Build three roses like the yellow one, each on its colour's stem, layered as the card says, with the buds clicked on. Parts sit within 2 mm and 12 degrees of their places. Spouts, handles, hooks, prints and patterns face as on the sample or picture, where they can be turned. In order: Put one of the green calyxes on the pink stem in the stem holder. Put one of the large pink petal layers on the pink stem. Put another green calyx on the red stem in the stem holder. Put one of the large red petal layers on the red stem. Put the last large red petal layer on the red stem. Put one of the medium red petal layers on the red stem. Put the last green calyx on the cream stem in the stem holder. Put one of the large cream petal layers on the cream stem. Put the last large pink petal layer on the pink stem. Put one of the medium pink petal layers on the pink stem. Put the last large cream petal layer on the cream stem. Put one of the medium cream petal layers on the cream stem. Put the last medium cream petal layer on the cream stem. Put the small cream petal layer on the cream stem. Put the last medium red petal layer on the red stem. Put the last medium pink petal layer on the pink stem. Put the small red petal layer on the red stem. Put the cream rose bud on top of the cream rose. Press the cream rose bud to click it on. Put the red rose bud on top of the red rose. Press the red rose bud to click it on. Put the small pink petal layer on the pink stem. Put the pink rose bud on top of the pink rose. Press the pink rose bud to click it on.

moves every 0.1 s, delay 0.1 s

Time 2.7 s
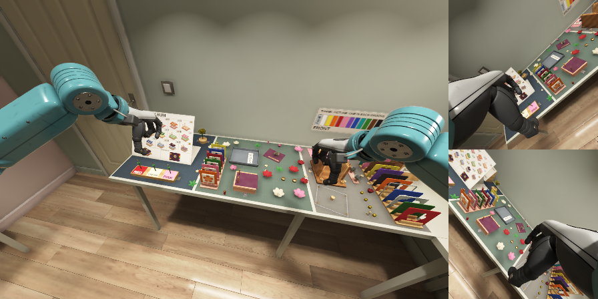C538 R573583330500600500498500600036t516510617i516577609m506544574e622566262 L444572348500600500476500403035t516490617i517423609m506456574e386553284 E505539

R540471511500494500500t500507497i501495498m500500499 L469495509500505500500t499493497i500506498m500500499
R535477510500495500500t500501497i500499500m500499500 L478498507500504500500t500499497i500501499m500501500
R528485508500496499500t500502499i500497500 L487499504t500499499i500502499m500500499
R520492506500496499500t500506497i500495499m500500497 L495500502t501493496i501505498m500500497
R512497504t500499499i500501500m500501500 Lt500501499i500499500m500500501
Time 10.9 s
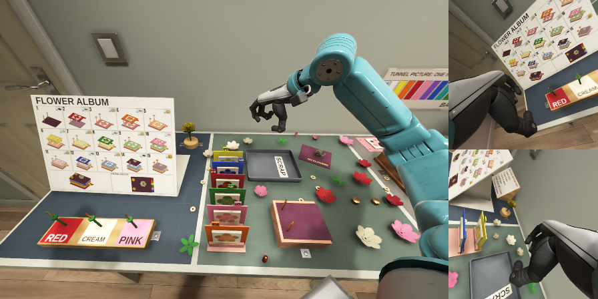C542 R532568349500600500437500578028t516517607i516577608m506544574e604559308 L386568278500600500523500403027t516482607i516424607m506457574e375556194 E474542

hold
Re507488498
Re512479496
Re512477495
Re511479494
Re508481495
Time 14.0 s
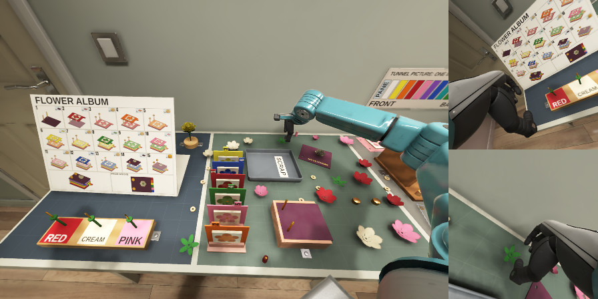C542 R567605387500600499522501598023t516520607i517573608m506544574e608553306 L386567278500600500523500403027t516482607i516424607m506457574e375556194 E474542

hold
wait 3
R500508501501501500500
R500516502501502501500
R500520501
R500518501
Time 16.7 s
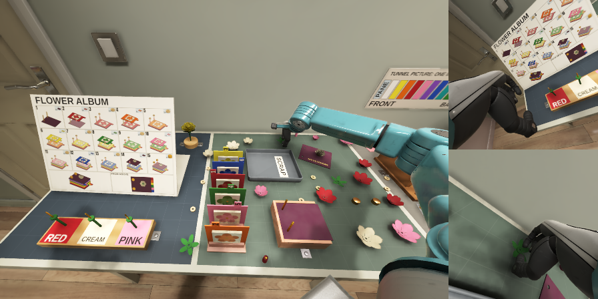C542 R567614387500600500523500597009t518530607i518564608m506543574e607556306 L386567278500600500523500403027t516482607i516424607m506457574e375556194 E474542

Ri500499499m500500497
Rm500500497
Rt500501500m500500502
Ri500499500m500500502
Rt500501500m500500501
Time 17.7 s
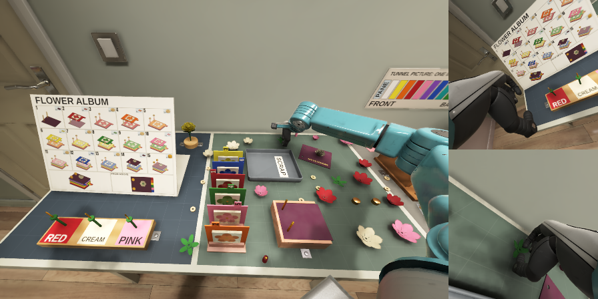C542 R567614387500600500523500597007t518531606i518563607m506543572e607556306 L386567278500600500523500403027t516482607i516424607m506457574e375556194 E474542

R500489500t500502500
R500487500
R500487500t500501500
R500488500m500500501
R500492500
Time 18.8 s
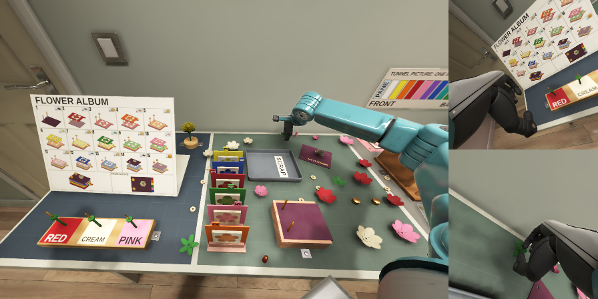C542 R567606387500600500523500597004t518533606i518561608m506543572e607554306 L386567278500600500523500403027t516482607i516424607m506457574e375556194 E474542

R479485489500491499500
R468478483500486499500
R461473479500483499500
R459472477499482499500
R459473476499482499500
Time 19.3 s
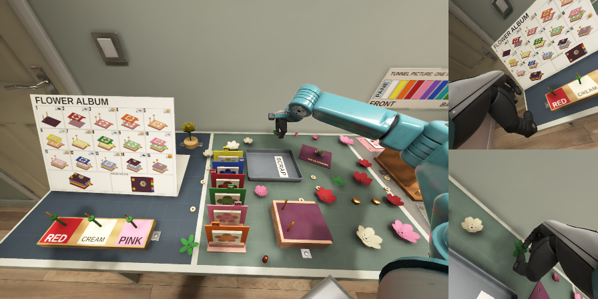C542 R555597381502600500504500600004t518533606i518561608m506543572e608552306 L386567278500600500523500403027t516482607i516424607m506457574e375556194 E474542

R459473476500482499500e492493508
R459473476500482499500
R459473475500481499500
R460474475500481499500
R460475475500482499500
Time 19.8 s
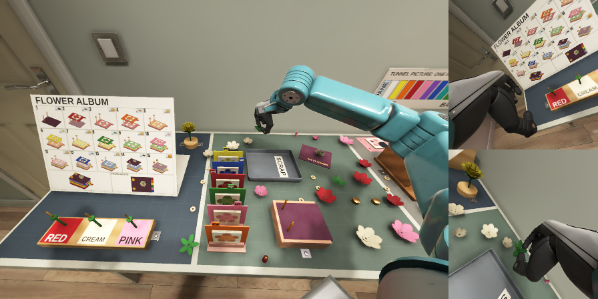C542 R533583368504600501470500596004t518533606i518561608m506543572e602550311 L386567278500600500523500403027t516482607i516424607m506457574e375556194 E474542

R460475474500482499500
R460475473500482499500
R461478473500482499500
R461481473500481500500e475493513
R461487472500481500500e476494511
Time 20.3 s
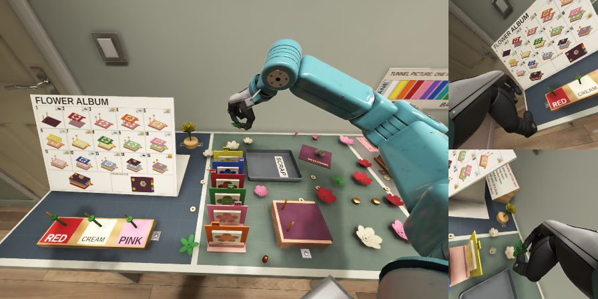C542 R512570354505600504441500580004t518533606i518561608m506543572e591548318 L386568278500600500523500403027t516482607i516424607m506457574e375556194 E474542

R462494472501482499500
R462499471501482499500
R463503471500482500500
R463505471500482500500
R463508470501481500500
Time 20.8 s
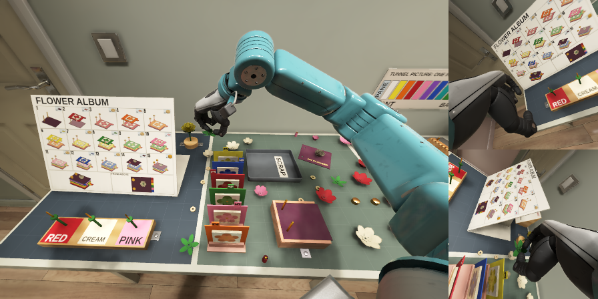C542 R491567339505600507417500556004t518533606i518561608m506543572e577547324 L386568278500600500523500403027t516482607i516424607m506457574e375556194 E474542

R463509469501481500500
R464510469501482500500
R464510469501482500500e470503502
R465511469501481500500
R465510468501481500500
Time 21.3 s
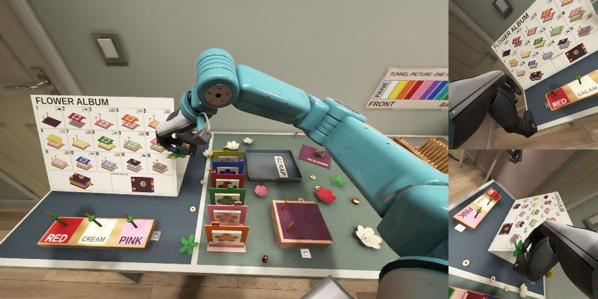C542 R472572323503599510403500525004t518533606i518561608m506543572e560550326 L386568278500600500523500403027t516482607i516424607m506457574e375556194 E474542

R465511468501482500500
R465512467501482500500
R466512467501482501500
R469512469501483501500
R474512473500485501500
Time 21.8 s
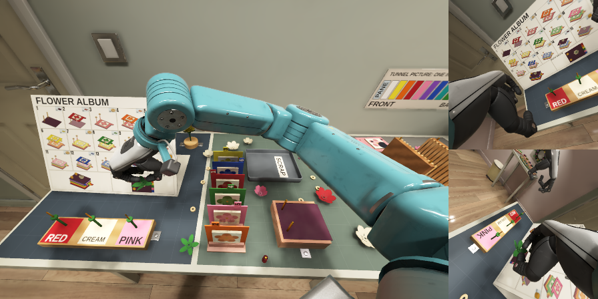C542 R453578305499599513400501491004t518533606i518561608m506543572e542553324 L386568278500600500523500403027t516482607i516424607m506457574e375556194 E474542

R480511479500489501500
R486510486501492500500
R492507492
R497503496500498500500
hold
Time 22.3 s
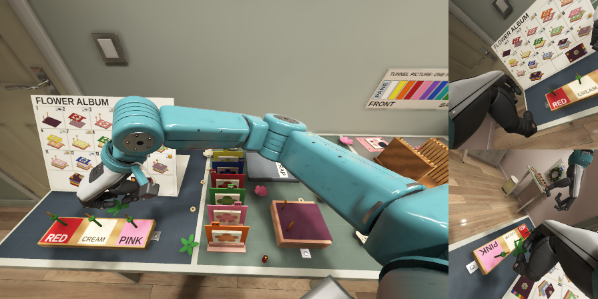C542 R443583296497599513404501472004t518533606i518561608m506543572e532556321 L386568278500600500523500403027t516482607i516424607m506457574e375556194 E474542

R500500501
hold
hold
hold
hold
R502507500500500507500
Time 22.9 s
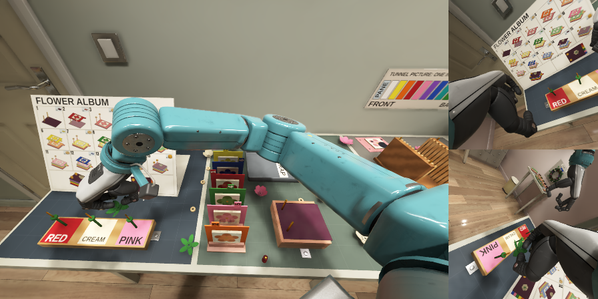C542 R443583296496599513404500472004t518533606i518561608m506543572e532556321 L386568278500600500523500403027t516482607i516424607m506457574e375556194 E474542

R503514500500500514500
R504516500500500517500
R503513499500500516500e527524499
R500509499500500510500
R498506500
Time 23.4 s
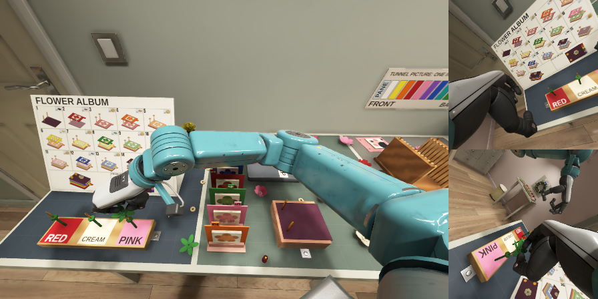C542 R443589295473596513407478472004t518533606i518561608m506543572e543566321 L386568278500600500523500403027t516482607i516424607m506457574e375556194 E474542

R499504500
R500505500t500499500i500501500
R500506500t500501500i500499500
R500508500
R500508500t500501500i500499500m500500501
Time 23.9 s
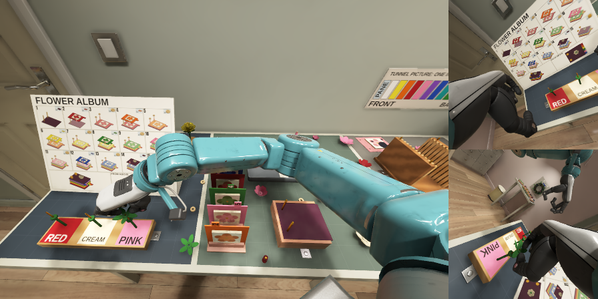C542 R443592295472595513407477472005t518532606i518561608m506543572e544569320 L386568278500600500523500403027t516482607i516424607m506457574e375556194 E474542

R500508500
R500508500
R500507500
R500504500
hold
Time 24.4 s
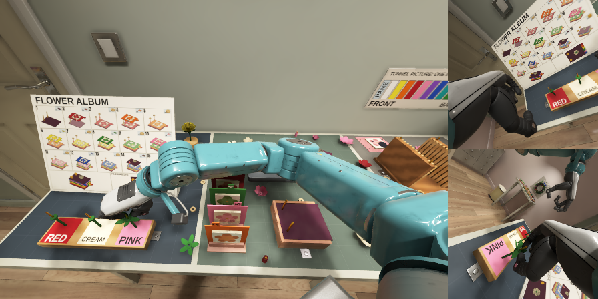C542 R443596295472595513407477472004t518533606i518561608m506543573e545571319 L386568278500600500523500403027t516482607i516424607m506457574e375556194 E474542

hold
hold
hold
Rt500498500i500502500
Rt499492502i499508501
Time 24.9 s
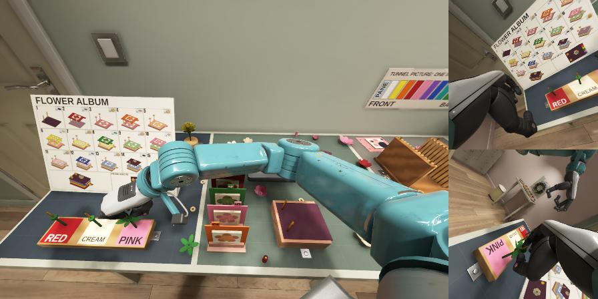C542 R443596295472595513407477472004t517533606i518561608m506543573e545571319 L386568278500600500523500403027t516482607i516424607m506457574e375556194 E474542

Rt498485503i498516502m500501501
Rt498484502i498516501
hold
Ri499505500
hold
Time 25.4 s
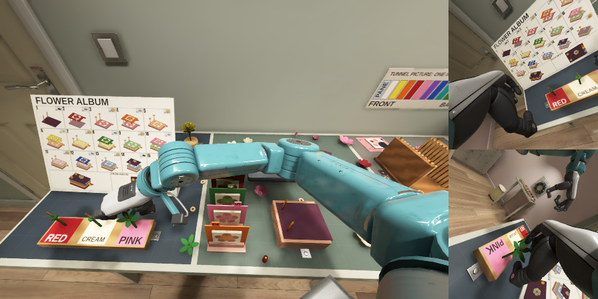C542 R443596295472595513407477472030t516516609i516578609m506544574e545571319 L386568278500600500523500403027t516482607i516424607m506457574e375556194 E474542

Rt500499500
hold
hold
hold
R500499500
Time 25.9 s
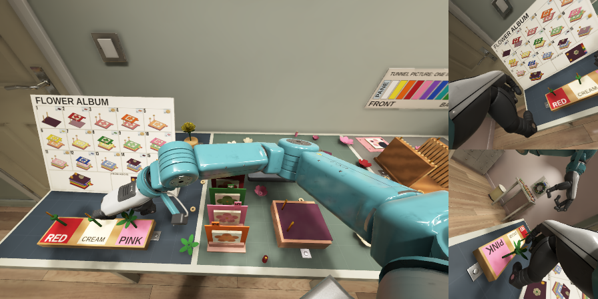C542 R443596295472595513407477472032t516515609i515579609m506544574e545571319 L386568278500600500523500403027t516482607i516424607m506457574e375556194 E474542

R500498500
R500496500
R500494500
R500492500
R500490500
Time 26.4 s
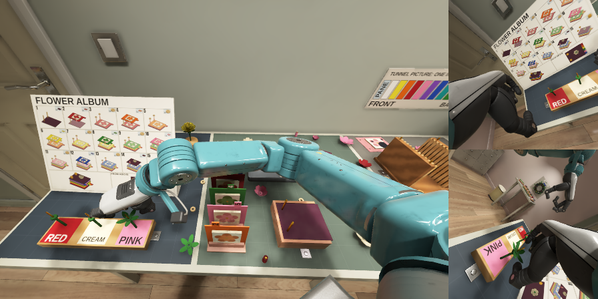C542 R443594295472595513407477472032t516515609i515579609m506544574e545570320 L386568278500600500523500403027t516482607i516424607m506457574e375556194 E474542

R500488500
R503485502500501500500
R508483506500504500500
R517480514499509499500
R528475523499514498500
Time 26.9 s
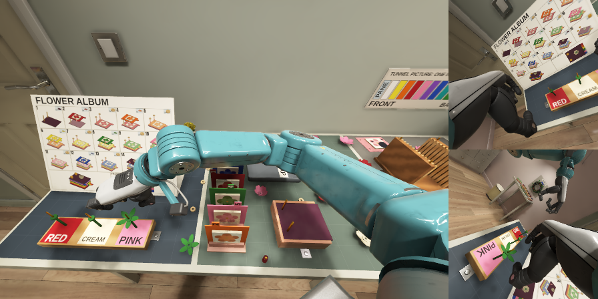C542 R445586297473595514406477476032t516515609i515579609m506544574e545567321 L386568278500600500523500403027t516482607i516424607m506457574e375556194 E474542

R536472528499517498500
R539473529499518498500
R539474528499519498500
R540474528498519498500e532479504
R540478528498519499500
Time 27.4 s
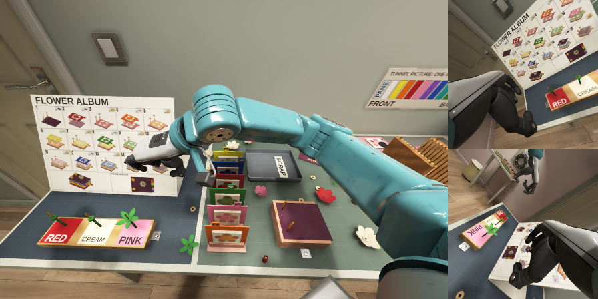C542 R465572312481596519402480507032t516515609i515579609m506544574e559559324 L386568278500600500523500403027t516482607i516424607m506457574e375556194 E474542

R541484528498519499500
R541491527498519498500
R541495527499519498500
R541498527499519498500
R541499526498519499500
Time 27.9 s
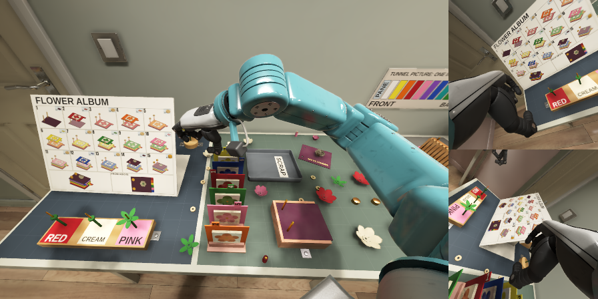C542 R487566326490597521411482541032t516515609i515579609m506544574e577552323 L386568278500600500523500403027t516482607i516424607m506457574e375556194 E474542

R542499525498519499500
R542499525498519499500
R542500525498519499500e531491485
R543503524498519499500
R543506523498519500500
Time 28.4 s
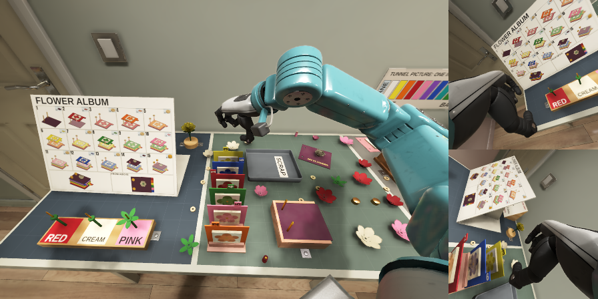C542 R512566341499598519433486573032t516515609i515579609m506544574e598549314 L386568278500600500523500403027t516482607i516424607m506457574e375556194 E474542

R543509523498519500500
R544510523498519500500
R544510522498519500500
R544510522498519500500
R544511521498519500500
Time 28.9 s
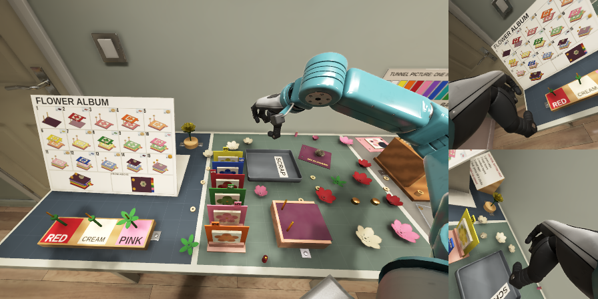C542 R534571352504599514459488590032t516515609i515579609m506544574e609547306 L386568278500600500523500403027t516482607i516424607m506457574e375556194 E474542

R545512520498519500500
R545511520498519500500
R545511520499519501500
R546512519499519501500
R546513518499519501500
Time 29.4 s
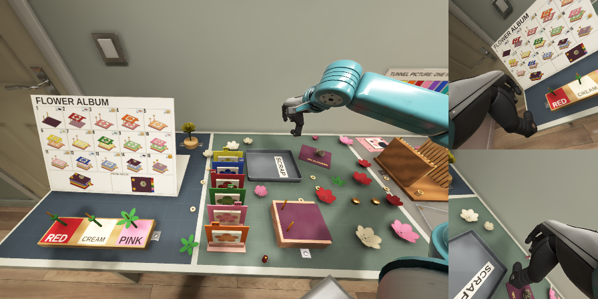C542 R558577362507599509493492599032t516515609i515579609m506544574e618543296 L386568278500600500523500403027t516482607i516424607m506457574e375556194 E474542

R546513518499519501500
R546513517499519501500
R547513516499519501500
R547513516499519501500
R547513516499519502500
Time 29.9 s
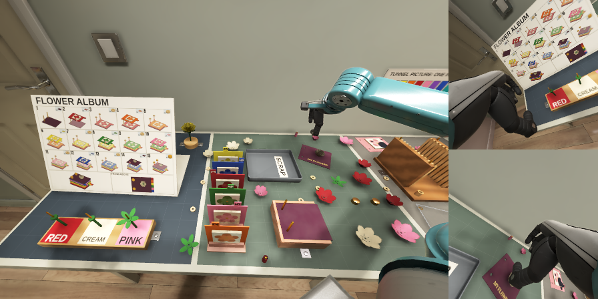C542 R583584371506600504528494596032t516515609i515579609m506544574e622540291 L386568278500600500523500403027t516482607i516424607m506457574e375556194 E474542

R548514515499519502500
R548514514499518501500
R548514514500518501500
R548515514500519501500
R549516513500519502500
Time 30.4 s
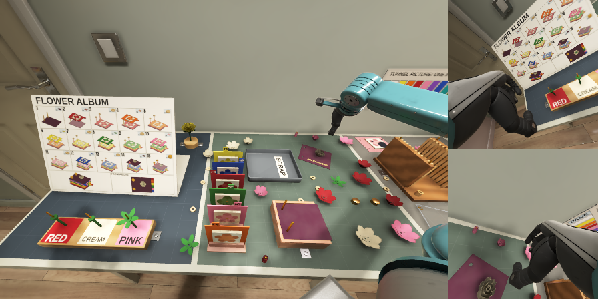C542 R608592379503600500559498581032t516515609i515579609m506544574e622541291 L386568278500600500523500403027t516482607i516424607m506457574e375556194 E474542

R549515512500519502500
R545515511500518501500
R538515509501515500500
R527515507501511500500
R518514504500507500500e494503506
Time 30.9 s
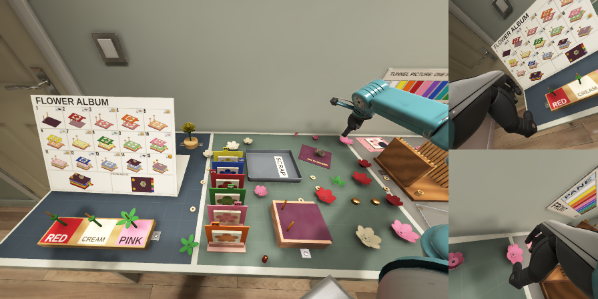C542 R631600384500600500581500559032t516515609i515579609m506544574e618546296 L386568278500600500523500403027t516482607i516424607m506457574e375556194 E474542

R509510502500503500500e496502506
R504503501e499501501
hold
hold
hold
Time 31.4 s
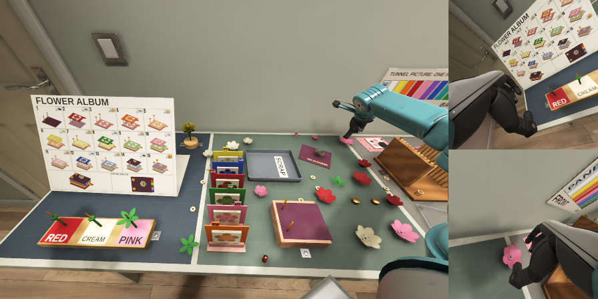C542 R635603385500600500583500555032t516515609i515579609m506544574e616548298 L386568278500600500523500403027t516482607i516424607m506457574e375556194 E474542

hold
hold
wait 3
R500508501500501500500
R500515501501502500500
R500517501
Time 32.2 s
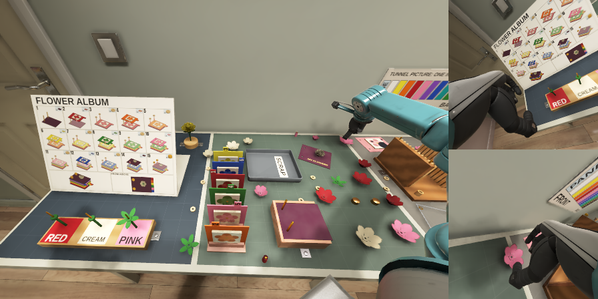C542 R635605386500600500584500554032t516515609i515579609m506544574e615548299 L386568278500600500523500403027t516482607i516424607m506457574e375556194 E474542

R500514500500501500500
R500511500
R500508500
R500505500
hold
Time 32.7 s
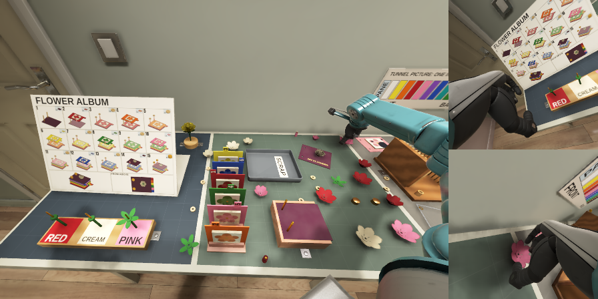C542 R635611386500600500585500553032t516515609i515579609m506544574e614551300 L386568278500600500523500403027t516482607i516424607m506457574e375556194 E474542

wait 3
Rt501504498i501495498
R500500499
Rt501504498
R500501500t500503499i500497500
Ri500499500
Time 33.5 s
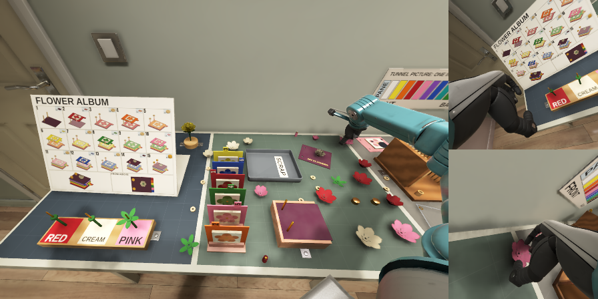C542 R635612385500600500585500553026t516518607i516575608m506544574e614551299 L386568278500600500523500403027t516482607i516424607m506457574e375556194 E474542

Ri500498499m500500498
Rm500500497
Rt500502500m500500497
Rm500500497
Rm500500497
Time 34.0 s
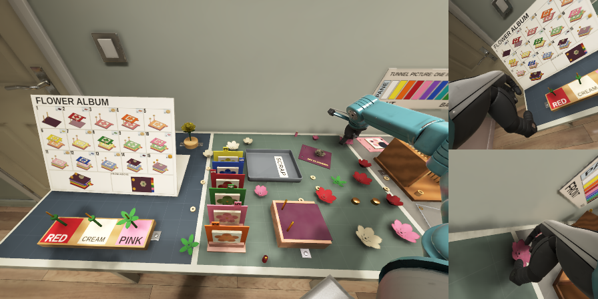C542 R635612385500600500585500553024t516519606i517573607m506544571e614551300 L386568278500600500523500403027t516482607i516424607m506457574e375556194 E474542

hold
hold
hold
R500500500
R500497500
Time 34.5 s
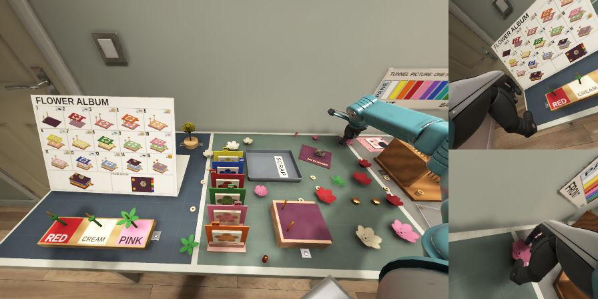C542 R635612386500600500585500553023t516520606i517573607m506544569e614551300 L386568278500600500523500403027t516482607i516424607m506457574e375556194 E474542

R501494500t501502500i500498501
R501490500
R500487500i500498500
R500486500i500499500
R500487500
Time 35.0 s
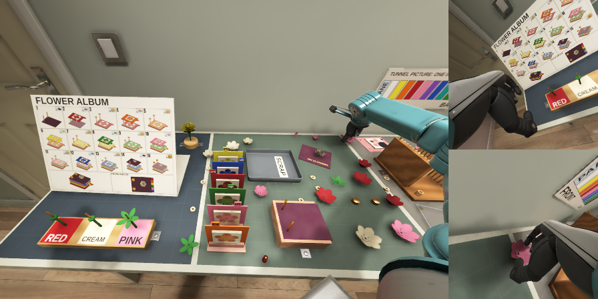C542 R635608385500600500585500553020t517522606i517571607m506544569e615549299 L386568278500600500523500403027t516482607i516424607m506457574e375556194 E474542

R500492500i500501500m500500501
Rm500500502
Rt500499500
Rm500500502
hold
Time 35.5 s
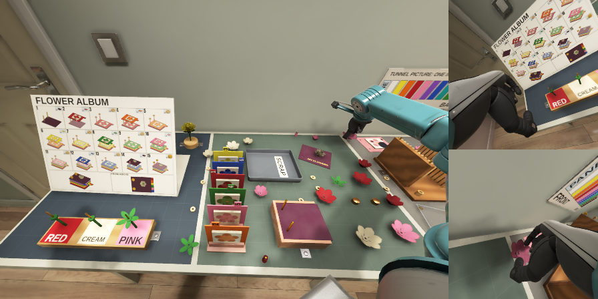C542 R635604385500600500585500553020t517522606i517572607m506544570e615548299 L386568278500600500523500403027t516482607i516424607m506457574e375556194 E474542

R495498498500498500500m500500502
R486494495500494500500
R474489491500490500500
R461484486500486500500
R452481483500482501500
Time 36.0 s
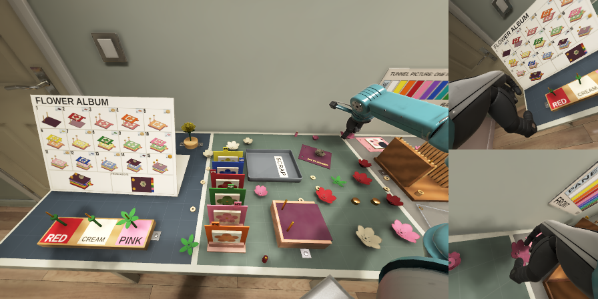C542 R627601383500600500579500562021t517522606i517572607m506544572e619544294 L386568278500600500523500403027t516482607i516424607m506457574e375556194 E474542

R450480481500481501500
R450480481499481501500
R449481481499481500500
R449481481500481500500
R450481480500481501500
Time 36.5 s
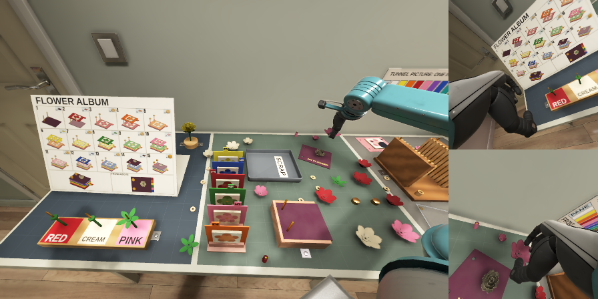C542 R603592374500600500556500583021t517522606i517572607m506544572e623539288 L386568278500600500523500403027t516482607i516424607m506457574e375556194 E474542

R450481480499481501500
R450481480499481501500
R449482479499481501500
R450482479500481500500
R450483479500481500500
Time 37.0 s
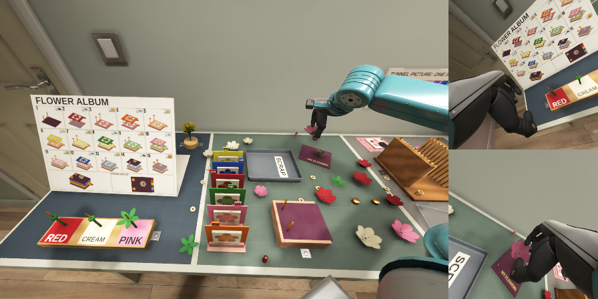C542 R574581362500600500521500598021t517522606i517572607m506544572e623538288 L386568278500600500523500403027t516482607i516424607m506457574e375556194 E474542

R450483479499481500500
R450483478499480501500
R451484478500480501500e485509521
R451484477500481500500e481509525
R450484477499481500500e475508529
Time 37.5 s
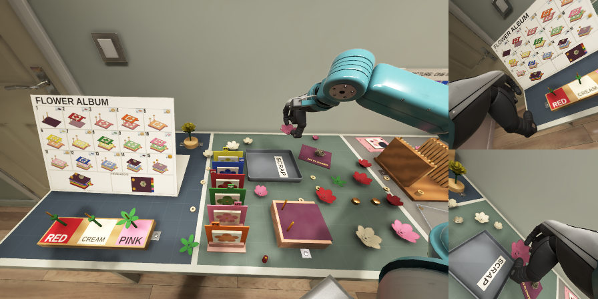C542 R550573351500600500489500599021t517522606i517572607m506544572e618543296 L386568278500600500523500403027t516482607i516424607m506457574e375556194 E474542

R450485477499481500500
R451485476500481501500
R451488476500481501500
R451493476500480500500
R451497475499480500500
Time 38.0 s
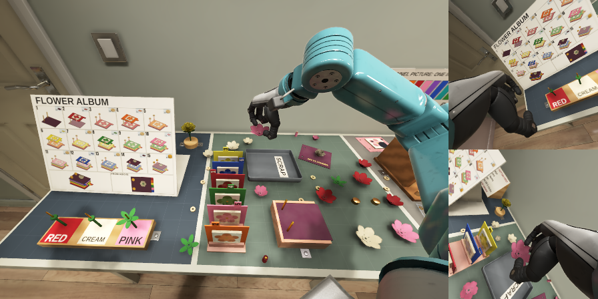C542 R521564337500600500452500588021t517522606i517572607m506544572e597547315 L386568278500600500523500403027t516482607i516424607m506457574e375556194 E474542

R452500474499481500500
R452501474500481500500
R451502474500481501500e459502515
R451503474500481501500
R452503474500481501500
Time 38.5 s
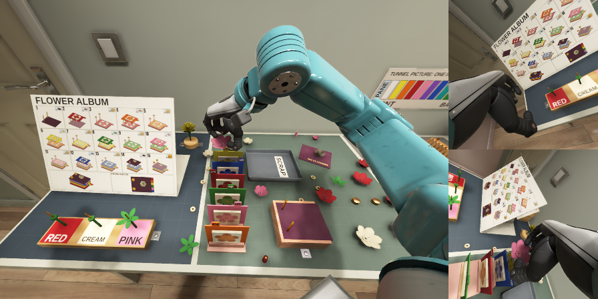C542 R498564325500600500426500568021t517522606i517572607m506544572e579549323 L386568278500600500523500403027t516482607i516424607m506457574e375556194 E474542

R453506474500480500500
R453509473500480500500
R452512472500481501500
R453514472500481501500
R453515472500481501500
